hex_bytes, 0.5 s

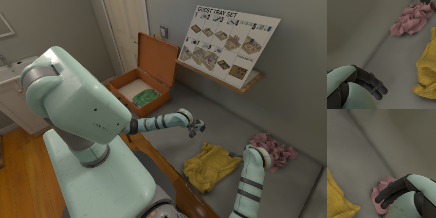R 349 720 344, 1 100 3, 56 -3 83, 31, tips 13 17 105, 18 61 106, 3 61 105. L 149 721 501, 3 100 2, -88 3 -47, 31, tips 13 -18 104, 17 -61 105, 4 -61 105. Base. Camera 836, -5 72 69, 100 7 0

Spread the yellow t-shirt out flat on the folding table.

84D975ADD8067F1A2B9E68008008008008008008017EC7FF9CC6BCAD98007CD51DA0880182E8017FD7E28008007EC7FD800800800
